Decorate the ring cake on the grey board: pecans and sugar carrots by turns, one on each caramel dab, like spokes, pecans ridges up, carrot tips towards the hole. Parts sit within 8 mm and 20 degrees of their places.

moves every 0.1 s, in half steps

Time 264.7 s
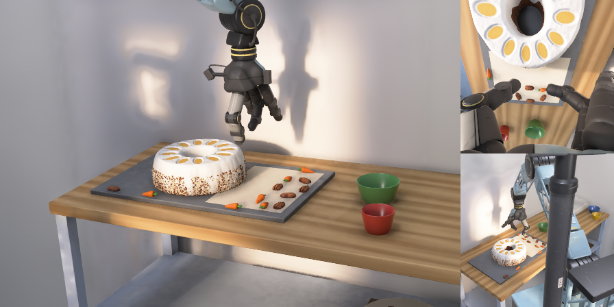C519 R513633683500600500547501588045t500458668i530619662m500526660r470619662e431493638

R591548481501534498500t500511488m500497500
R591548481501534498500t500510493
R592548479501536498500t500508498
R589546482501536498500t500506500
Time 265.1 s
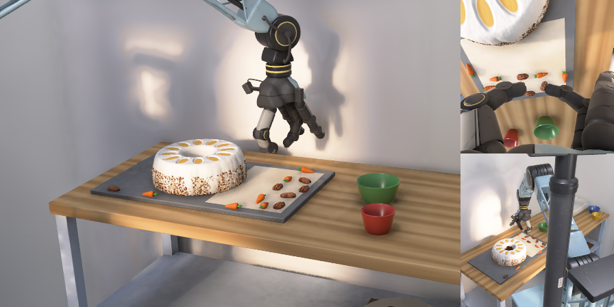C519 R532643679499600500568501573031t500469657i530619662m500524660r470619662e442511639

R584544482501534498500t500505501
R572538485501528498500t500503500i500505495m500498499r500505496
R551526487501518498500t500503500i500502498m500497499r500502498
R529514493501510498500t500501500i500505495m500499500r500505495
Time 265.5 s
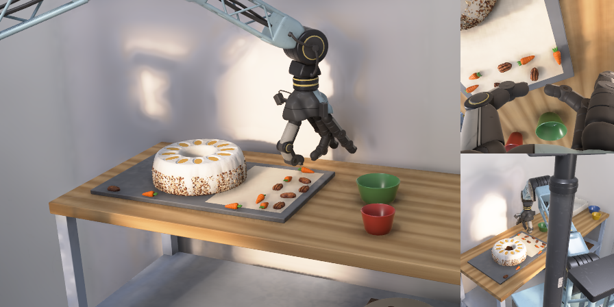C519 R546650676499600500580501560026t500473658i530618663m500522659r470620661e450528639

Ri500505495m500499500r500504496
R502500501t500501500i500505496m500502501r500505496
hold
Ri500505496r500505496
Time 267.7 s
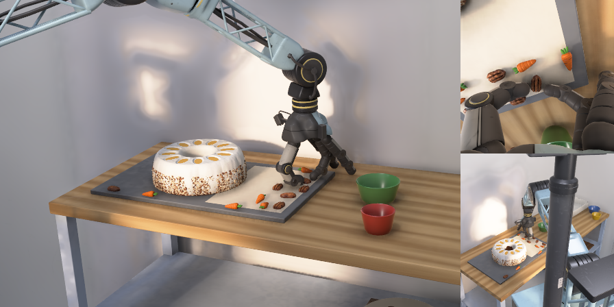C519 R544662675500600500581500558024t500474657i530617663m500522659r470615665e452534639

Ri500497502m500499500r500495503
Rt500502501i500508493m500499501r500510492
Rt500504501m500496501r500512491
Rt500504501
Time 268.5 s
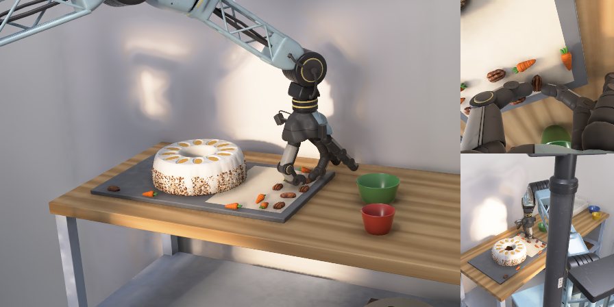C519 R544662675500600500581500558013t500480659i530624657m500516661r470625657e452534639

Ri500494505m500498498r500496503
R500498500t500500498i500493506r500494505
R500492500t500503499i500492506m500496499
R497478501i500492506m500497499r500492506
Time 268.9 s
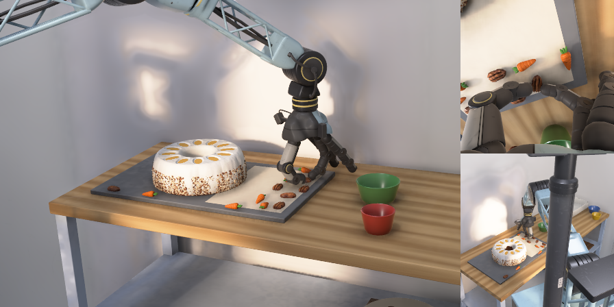C519 R544661675500600500581500558013t500480658i530617663m500516660r470619661e452534639

R491462500
R476448500i500496503m500496498r500494505
R452444499500502500500i500497502r500496503
R428448499
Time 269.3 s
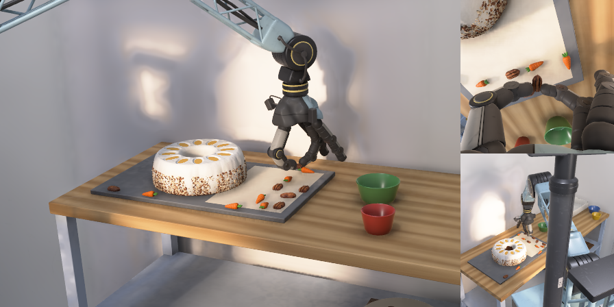C519 R537651675501600500582499557013t500480658i530611667m500516660r470612667e448522639

R408456501500504500500r500500499
R397464501r500499500
R395466500499504502500
R395468500
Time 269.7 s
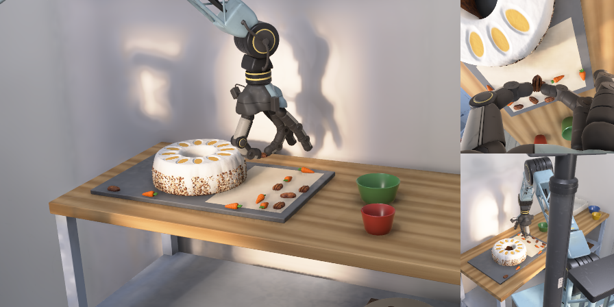C519 R516643675501600501583499555013t500480658i530611667m500516660r470611667e436502640

R395468500499504502500
R399468502499504502500
R408470501
R426476500499502502500
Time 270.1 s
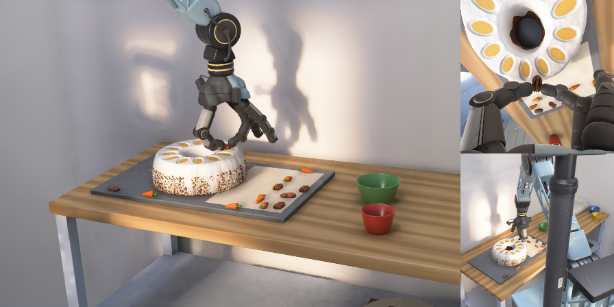C519 R496637675501600501584499553013t500480658i530611668m500516660r470611667e423487640

R448484499
R472492499499502502500
R489498500
hold
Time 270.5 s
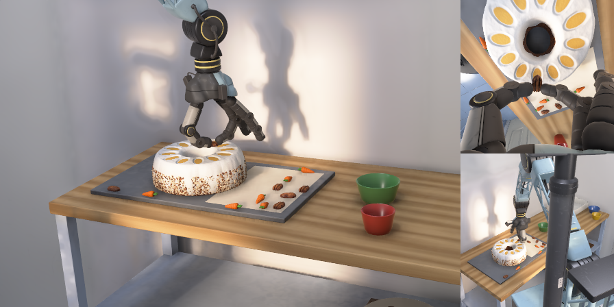C519 R490636675501600501585499552013t500480658i530611668m500516660r470611667e419482640

R500500500499500502500
R500500500
hold
R500506500
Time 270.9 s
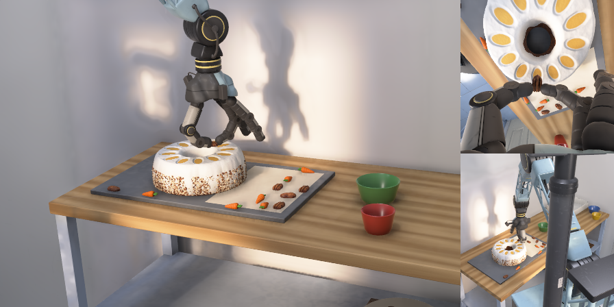C519 R490636675500600500585500552013t500480658i530611668m500516660r470611667e419483640

R500520500
R502532501
R502534501
R500524500t500501500m500498499
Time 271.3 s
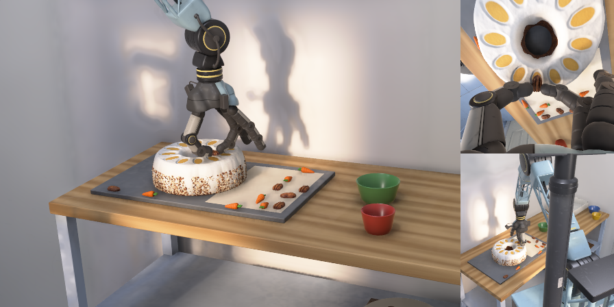C519 R490642675500600500585500553013t500480658i530611668m500516660r470611667e421486641

R500514500t500501500m500499500
R500508500t500499500m500501500
hold
Rt500498500m500502500
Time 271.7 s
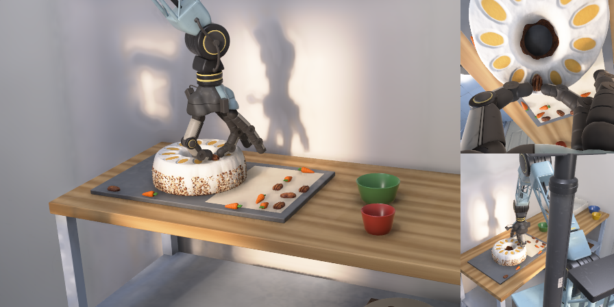C519 R490643675500600500585500553014t500480658i530611668m500517661r470611667e422487642

Rt500497500i500503498m500504500r500503498
Rt500498500i500508494r500508494
Ri500511492r500510492
Ri500510493r500509493
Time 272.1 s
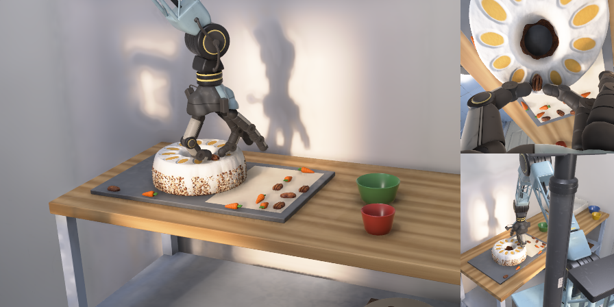C519 R490643675500600500585500553019t500478658i530620661m500520661r470619661e422487642

R500498500i500506495r500506495
R500492500i500503497
R505486498500496500500t500498500i500502498m500502499r500503498
R514482493500490500500t500497500i500505496m500503499
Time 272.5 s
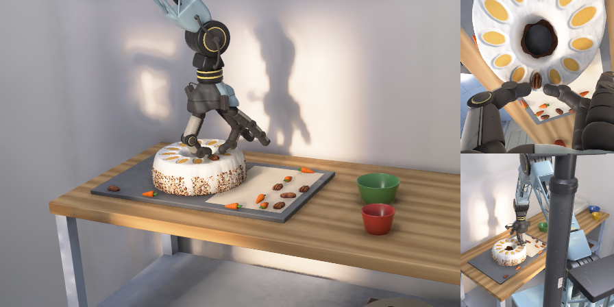C519 R491641674500600500584500554021t500477658i530621660m500521660r470624657e422486641

R528488486500484500500
R543500475500474500500i500503497
R555512469500466500500
R560520467500462500500
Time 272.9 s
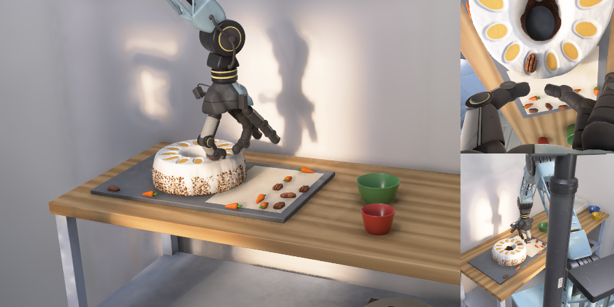C519 R501642670500600500571500570025t500475658i530624657m500523660r470625657e427488636

R562522468500462500500
R562524468500462500500
R565524467501462498500
R562526468501460498500
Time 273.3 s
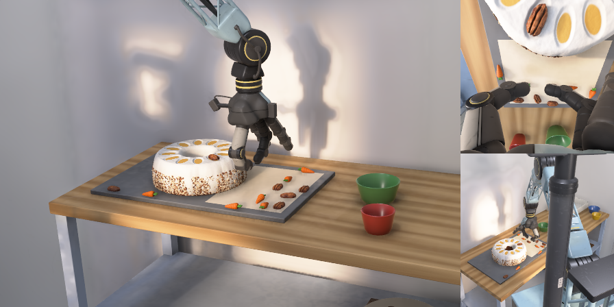C519 R514647663500600500549500587025t500475658i530625657m500523660r470625657e438496630

R562524468501460498500
R562524468501462498500
R560524467500464500500
R557522470500466500500
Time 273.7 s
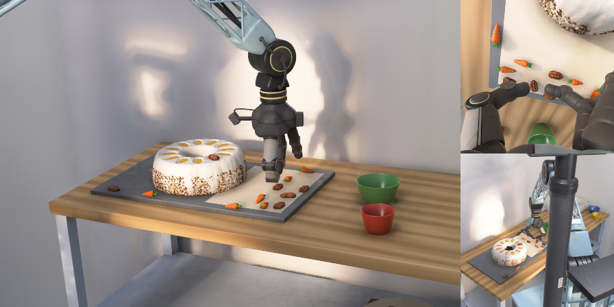C519 R527652656500600499522501597025t500475658i530625657m500523660r470625657e447505622

R547518477501470498500
R531512483501480498500
R517506492501490498500
R506502496
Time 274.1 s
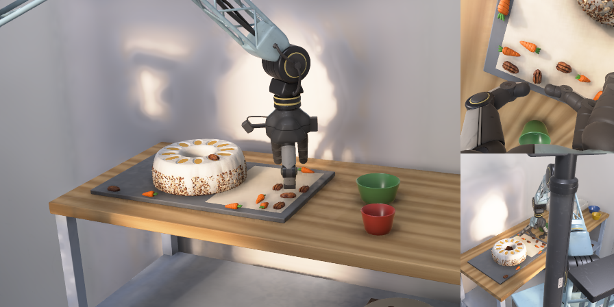C519 R533654653500600500509500600025t500475658i530625657m500523660r470625657e452511618

hold
R500498500500500500500
R500500500
hold
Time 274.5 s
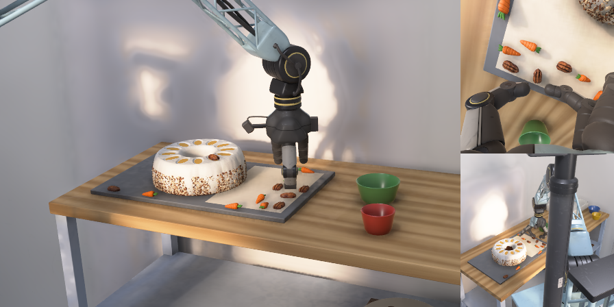C519 R533654653500600500509500600025t500475658i530625657m500523660r470625657e452511618

R500506500
R501520503
R501532503500502500500
R502536501
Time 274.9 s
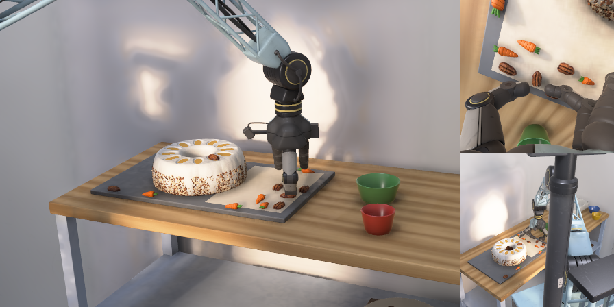C519 R533659654500600500510500599025t500475658i530625657m500523660r470625657e453514618

R502528501t500504500m500497500e507520509
R500520500t500506500m500495500e503512508
R499512502e502508505
Rt500504500m500495500
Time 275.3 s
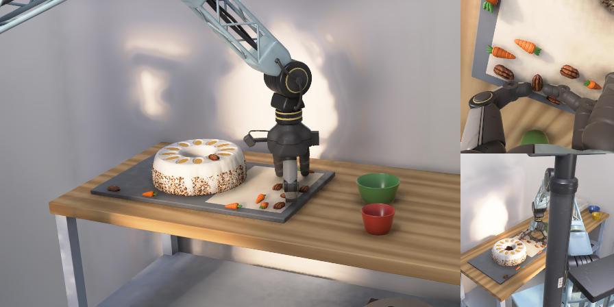C519 R533663653500600500510500599016t500479658i530625657m500519660r470625657e454517620

Rm500495500
Rt500503500
Rt500499499i500499501m500499499
Rt500500499i500495505m500498499r500496504
Rt500501499i500493506m500497499r500494505
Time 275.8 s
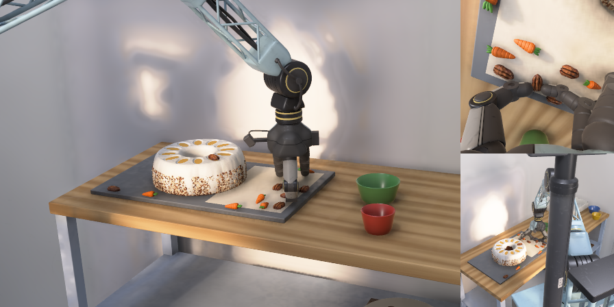C519 R533663654500600500510500599014t500480657i530624658m500517660r470624658e454517620

Ri500493506r500493506
Rr500495504
R499500497i500495504r500494504
R499494497
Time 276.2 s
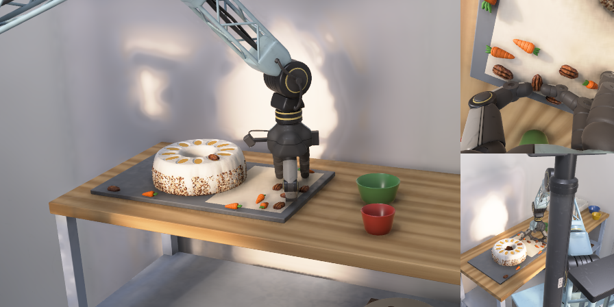C519 R533662654500600500510500599013t500480657i530619662m500516660r470619662e454517619

R498480499t500502499r500494504
R497458503500498500500i500497502r500494504
R489436515500494500500
R475424528500490500500i500498501m500497499
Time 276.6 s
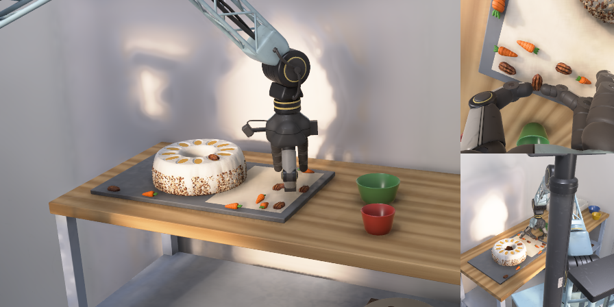C519 R532655655500600501508499600013t500480657i530614665m500516660r470612667e451511619

R460426546499486502500t500502500i500497502
R448432558499482502500
R441442570499478502500
R435454574500474500500
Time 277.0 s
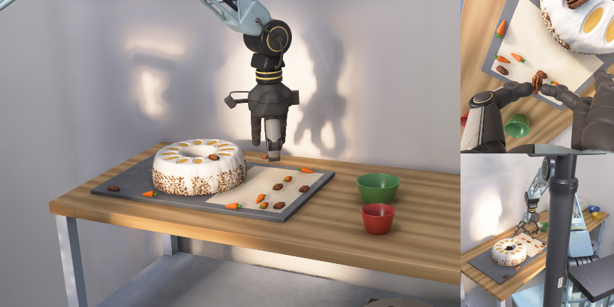C519 R522640666500600501496499600013t500480658i530612667m500516660r470611667e443499622

R433470580500472500500
R430484581500474500500
R430494581499474502500
R435496574499476502500
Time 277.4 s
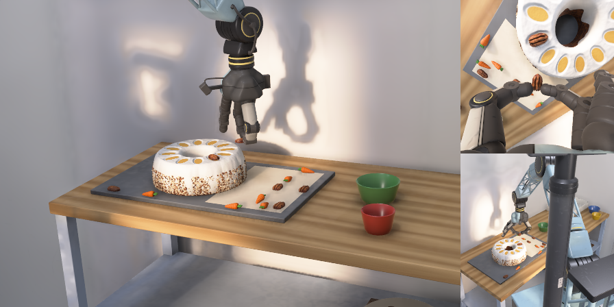C519 R508636683500600500476500597013t500480658i530611667m500516660r470611667e436494629

R448498560499480502500
R464498543500486500500
R479500524500492500500
R492500509
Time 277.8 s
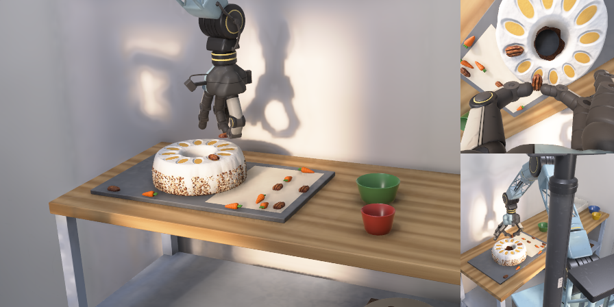C519 R499636693500600500465500594013t500480658i530611667m500516660r470611667e433493633

hold
R501500498502500501500
hold
hold
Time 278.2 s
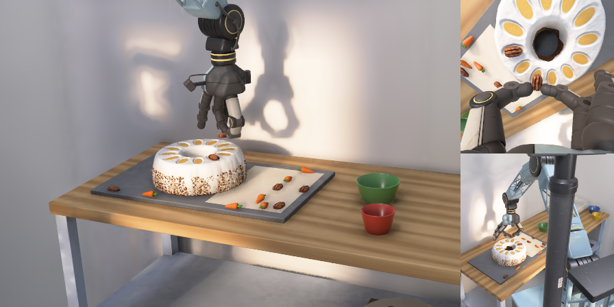C519 R499636693500600500465500594013t500480658i530611667m500516660r470611667e433493633

R502516501500516500500
R506530501500532500500
R506536501500532500500
R504528500498522499500i500499500
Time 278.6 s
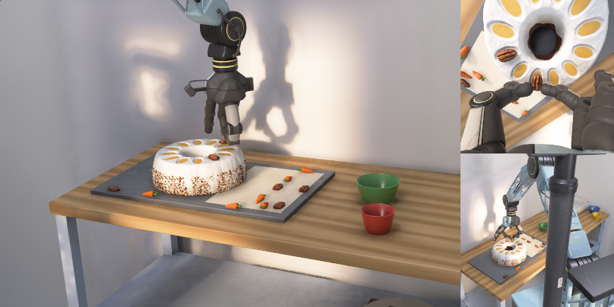C519 R500641693500600500481500598013t500480658i530611667m500516660r470611667e434496636

R501518498t500501500m500499500
R500510500t500499500i500501500m500501500
R501504498i500501500
Rt500498500m500502500
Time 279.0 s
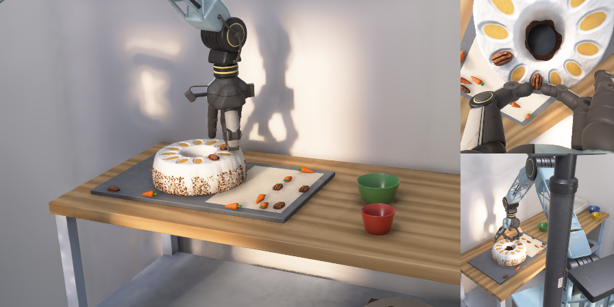C519 R500644693500600500485500599013t500480658i530612667m500517660r470611667e434498637

Rt500497500i500504496m500504500r500506496
Rt500498500i500507494r500508495
Rr500507495
Ri500506496r500505496
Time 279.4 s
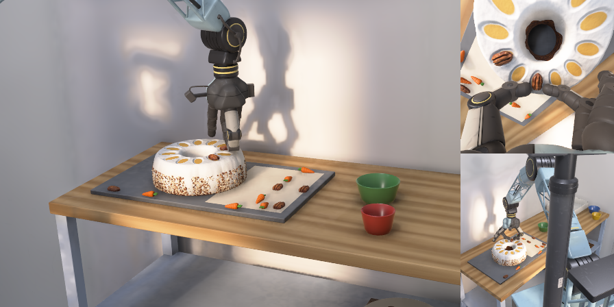C519 R500644693500600500485500599019t500478658i530617663m500520660r470618663e434498637

Ri500505496r500504496
R500494500i500504497
R496488498t500499500m500501500r500503497
R487480494502496501500t500495500i500503498m500505500r500503498
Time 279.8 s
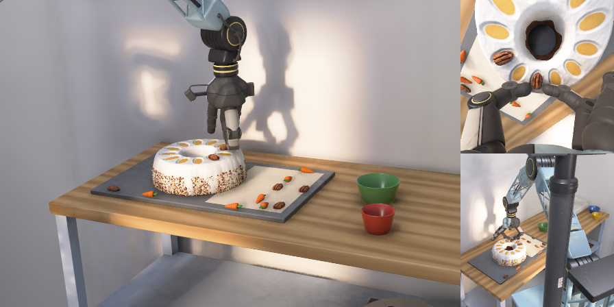C519 R500642692500600500485500599020t500477658i530622659m500521660r470622659e434497637

R476478490502488501500t500492500m500508500
R459482480500478500500t500489501i500501499m500510500r500501499
R442490473500470500500t500489500m500510500
R431498468500464500500r500500499
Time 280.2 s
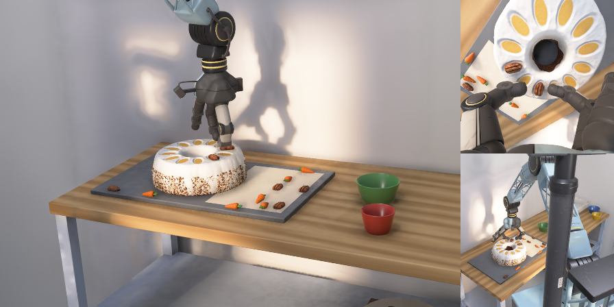C519 R492639689500600500471500596039t500468658i530624658m500530661r470622660e431490633

R428502464500462500500i500501499r500505496
R428504464500462500500r500505496
R426504465499462502500
R426504465499462502500
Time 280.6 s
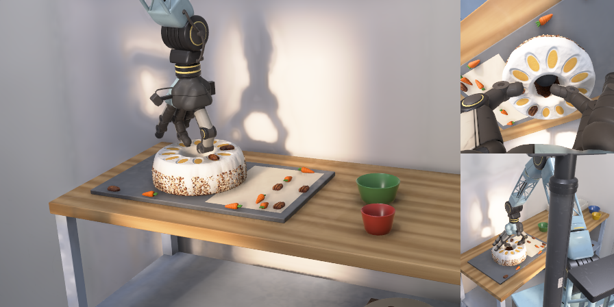C519 R476640681500600501446500584048t500463658i530625657m500534661r470624658e427482627

R427506466499462502500
R427506466500462500500
R428508464500462500500
R432516466500466500500
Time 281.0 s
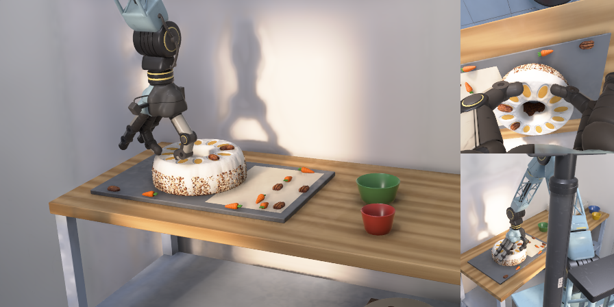C519 R461641674501600501424500565048t500463658i530625657m500534661r470625657e423476623

R441528470499470502500
R456546481499476502500
R472556488499486502500
R485550494500494500500
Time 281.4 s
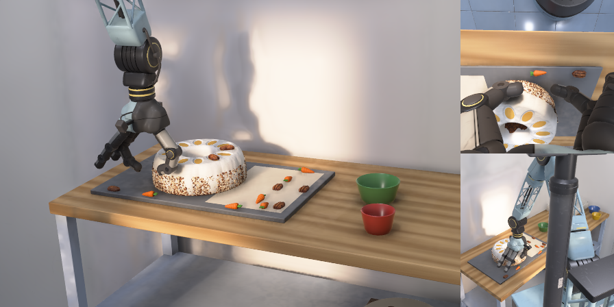C519 R451650669500600500414500551048t500463658i530625657m500534661r470625657e424478624

R495536496
R498518499
hold
hold
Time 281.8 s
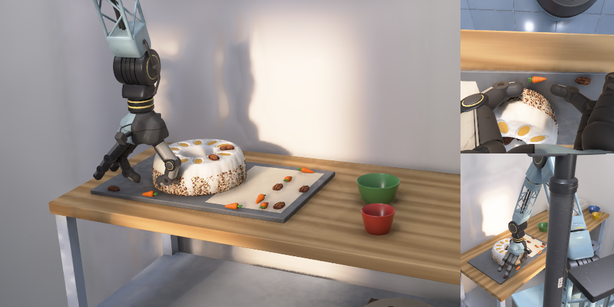C519 R451655669500600501414500550048t500463658i530625657m500534661r470625657e425481627

hold
hold
R502516501500502500500
R501530503500504500500
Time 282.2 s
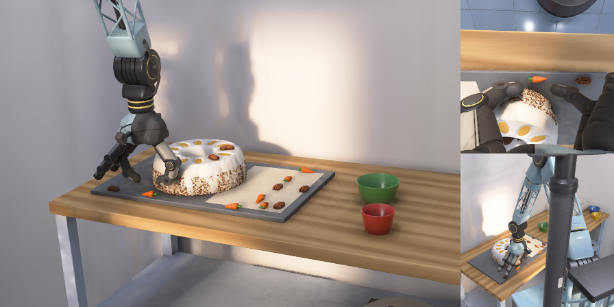C519 R451656669500600501414500551048t500463658i530625657m500534661r470625657e426482628

R500536504
R498530504t500501500m500499500
R500522500t500505500m500496500
R501514498
